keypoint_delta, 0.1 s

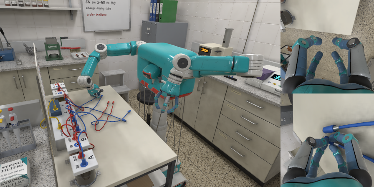R -299 631 1244, 27 77 58, -87 45 -19, 5, tips 0 -3 120, 14 0 121, 0 15 121, -7 0 122. L 120 405 682, -26 95 -16, 25 22 94, 34, tips 0 24 123, 23 0 123, 0 -24 123, -23 0 123. Base. Camera 649, 2 44 90, 100 -4 0

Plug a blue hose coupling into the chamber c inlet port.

R501501501495503498504498500t500518486i472500480m500473481r531500473 L499500500501501504499499496t500500500i500500500m500500500r500500500 B500500500
